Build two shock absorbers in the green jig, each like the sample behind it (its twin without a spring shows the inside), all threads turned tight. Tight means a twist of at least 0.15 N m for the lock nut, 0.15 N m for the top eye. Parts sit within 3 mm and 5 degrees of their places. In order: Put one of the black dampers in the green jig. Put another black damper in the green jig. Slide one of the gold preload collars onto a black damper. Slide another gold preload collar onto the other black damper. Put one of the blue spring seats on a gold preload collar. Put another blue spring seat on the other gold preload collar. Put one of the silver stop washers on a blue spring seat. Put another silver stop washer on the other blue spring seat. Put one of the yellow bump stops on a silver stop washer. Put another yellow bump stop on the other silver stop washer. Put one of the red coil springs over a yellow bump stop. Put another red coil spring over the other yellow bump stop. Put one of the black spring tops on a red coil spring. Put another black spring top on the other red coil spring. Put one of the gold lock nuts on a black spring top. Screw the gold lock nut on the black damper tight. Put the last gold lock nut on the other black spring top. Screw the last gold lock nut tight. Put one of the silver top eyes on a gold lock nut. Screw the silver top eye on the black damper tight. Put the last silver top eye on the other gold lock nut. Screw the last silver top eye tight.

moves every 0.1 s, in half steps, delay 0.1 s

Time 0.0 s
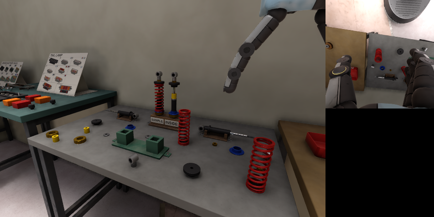C518 R555509324500600500407500538152t500408676i530590678m500590678r470590678e523333296

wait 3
Re497502497
R500498500
Re492502491
Re489504491
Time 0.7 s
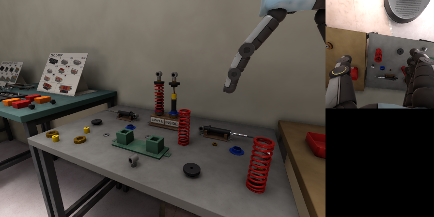C518 R555509324500600500407500538152t500408676i530590678m500590678r470590678e523333295

Re489506491
Re489506488
Re489508488
Re486508488
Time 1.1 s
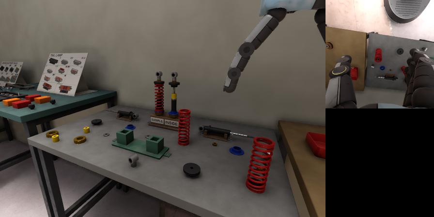C518 R555509325500600500407500538152t500408676i530590678m500590678r470590678e521334293

Re483508485
Re482512484
Re481512483
Re481512483
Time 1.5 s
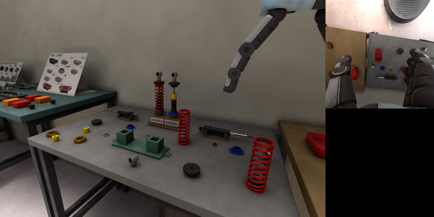C518 R555509324500600500407500538152t500408676i530590678m500590678r470590678e517336290

Re479514484
Re478516482
Re476516481
R501498499e476518481
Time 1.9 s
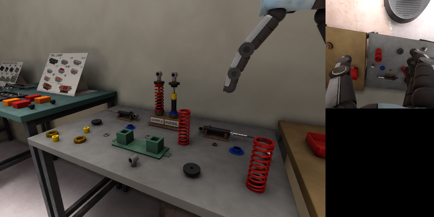C518 R555509325500600500407500538152t500408676i530590678m500590678r470590678e513339287

Re476518481
Re476520484
Re476520484
Re476520484
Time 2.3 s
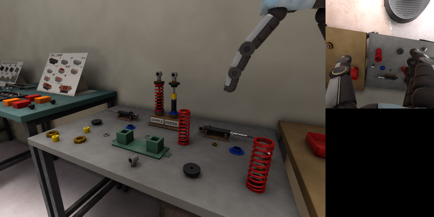C518 R555509325500600500407500538152t500408676i530590678m500590678r470590678e507343283

Re476520484
Re478522485
Re476522487
Re476524487
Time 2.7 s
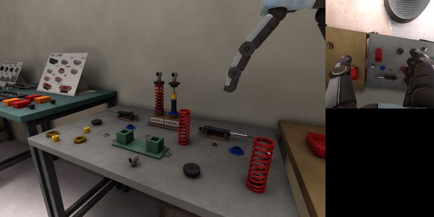C518 R555509325500600500407500538152t500408676i530590678m500590678r470590678e502348279

Re476524487
Re476524487
R500502500e478524488
Re478526488
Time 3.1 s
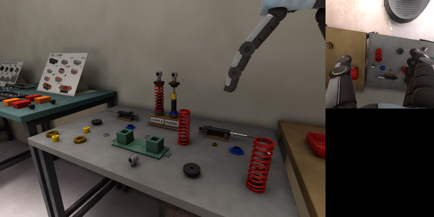C518 R555509325500600501407500538152t500408676i530590678m500590678r470590678e497352276

Re476526489
R501500499e475526488
Re476528489
Re476528489
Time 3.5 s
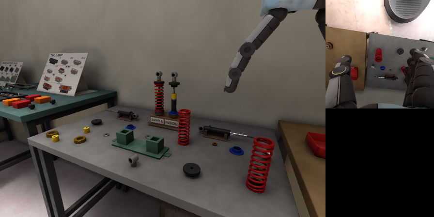C518 R555509324500600501407500538152t500408676i530590678m500590678r470590678e492358274

Re476528489
Re478528491
Re482524492
Re486520494
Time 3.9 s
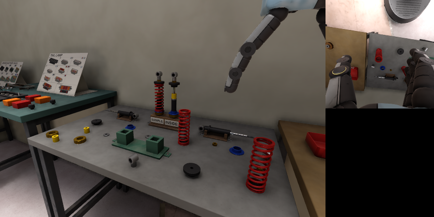C518 R555509324500600501407500538152t500408676i530590678m500590678r470590678e486364271

Re489516497
R500502500e490514498
Re493514498
hold
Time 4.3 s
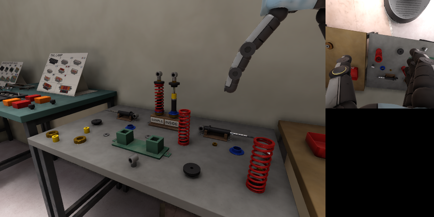C518 R555509324500600501407500538152t500408676i530590678m500590678r470590678e483367270

Re496508498
hold
hold
hold
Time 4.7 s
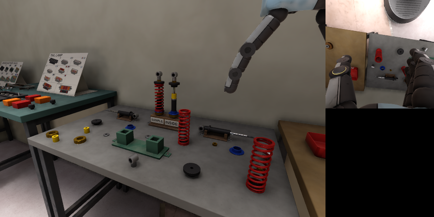C518 R555509325500600501407500538152t500408676i530590678m500590678r470590678e482369270

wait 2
Ri500506497r500506497
Ri500517492r500517492
Ri500522488r500522488
Ri500522487r500522487
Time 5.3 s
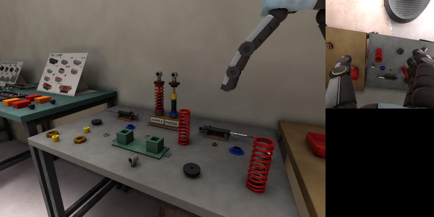C518 R555509325500600501407500538152t500408676i530601674m500590678r470601674e482369270

Ri500517488r500517488
Ri500513489r500513489
Ri500508493r500508493
hold
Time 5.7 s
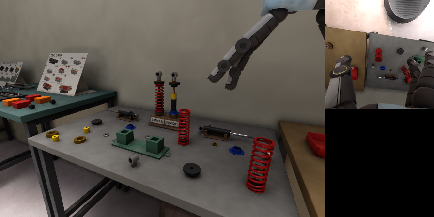C518 R555509325500600501407500538152t500407676i530621659m500590678r470621659e482369270

Rt500502500m500499500
R501494504499502499500t500505500m500495500
R501490510497506500500t500508500m500492500
R501494524496508501500t500510500m500490500
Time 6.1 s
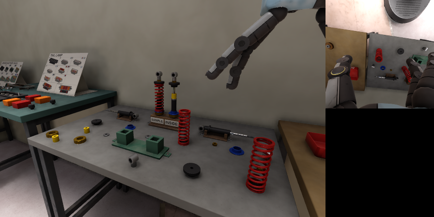C518 R555508325500600500408500539152t500411676i530625657m500587679r470625657e482369270

R503504538496512501500t500511500m500490500
R507518554494518503500t500509499m500490499
R508528567493524504500t500507499m500490499
R508536575491530505500t500506499m500490499
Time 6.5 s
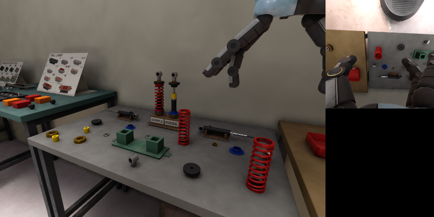C518 R556510334498600496413500549127t500423676i530625657m500573678r470625657e486372275

R508542578490534507500t500506500m500490500
R508544578488538508500t500507500m500489500
R509546577490540510500t500508500m500488500
R509546577491542511500t500509500m500488500
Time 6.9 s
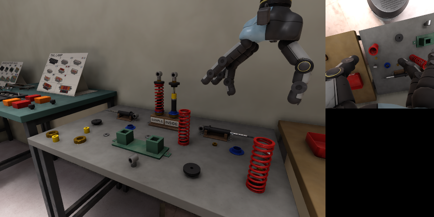C518 R558519351490599489429500570107t500430676i530625657m500560678r470625657e497381290

R509546577491544511500t500509500m500488500
R509546577493544513500t500509500m500489500
R511548575494544514500t500509500m500489500
R509548574495546515500t500509500m500488500
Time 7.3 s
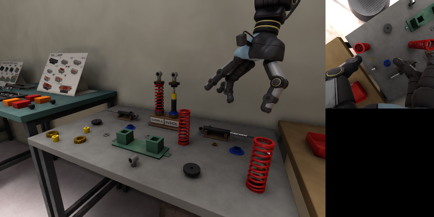C518 R559529368476596488456500590084t500439676i530625657m500547678r470625657e508396305

R509548574495546515500t500509500m500488500
R509546574498546516500t500509500m500488500
R508546572500546514500t500510500m500495500
R510548571501544516500t500511500m500496500
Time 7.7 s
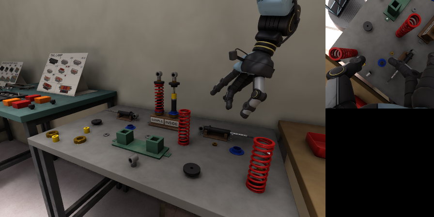C518 R561539384462592495489501599060t500449676i530625657m500533678r470625657e518413316

R510548571502542517500t500512500m500498500
R511548572505542514500t500512500
R510548571505540511500t500508500m500500501
R508548570505536511500t500506499i500498502m500489498r500498502
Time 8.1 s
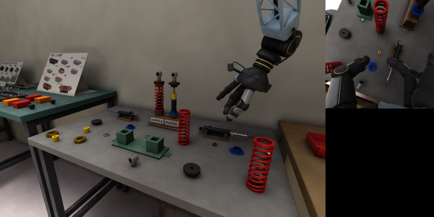C518 R563549400452587509521501598045t500462676i530625657m500530678r470625657e525429322

R507548568507532510500t500501500i500500501m500499500r500500501
R506544558507526507500t500504500
R504536545506520506500
R505528531506514503500
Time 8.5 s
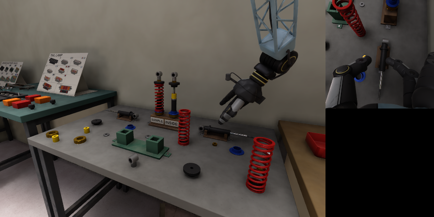C518 R564559414449583522541501591039t500466676i530624657m500528678r470624657e529443326

R502522517504508502500i500501499r500501499
R500510506
hold
hold
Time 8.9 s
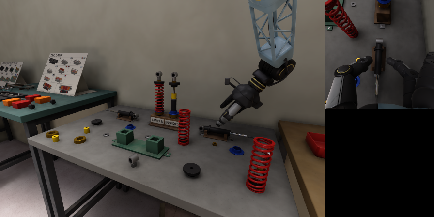C518 R564563418449582526545500589038t500468676i530623658m500529678r470623658e531448327

hold
R497514500500502500500
R492530500500504500500
R492544500
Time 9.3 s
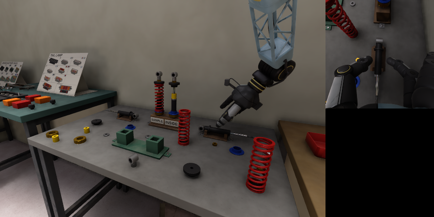C518 R564565418449582526546500589038t500468676i530623658m500529678r470623658e531448327

R496548498
R497542497
R499528499t500502500m500499500
R500512500t500505500m500495500
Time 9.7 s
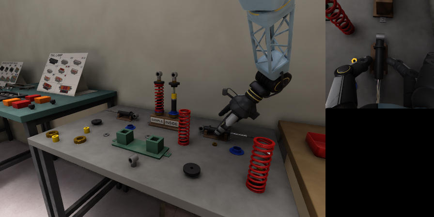C518 R563574417449582527547500588038t500468676i530623658m500529678r470623658e532453328

R500506500t500509500m500492500
R500502500t500511500m500489500
Rm500493500
Rt500506498i500500499m500491497r500500499
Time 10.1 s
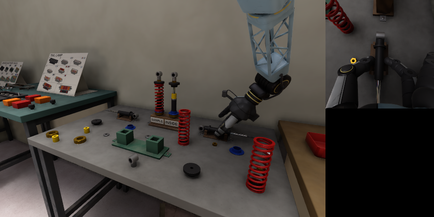C518 R563575417449582527547500588021t500476676i530623658m500521678r470623658e532455328

Rt500514494i500497502m500478490r500497502
Rt500523489i500494505m500466482r500494505
Rt500524488i500493505m500465481r500493505
R500496500t500526488i500495504m500464481r500495504
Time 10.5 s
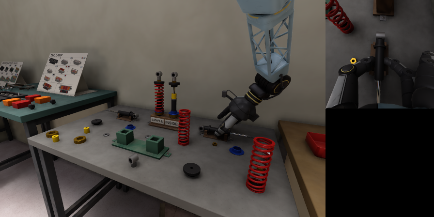C518 R563575417449582527547500588017t500478675i530615665m500519677r470615665e532455328

R501480501i500496503r500496503
R500462500t500525489i500499501r500499501
R502458493500500497500i500499501r500499501
R500462483499500496500
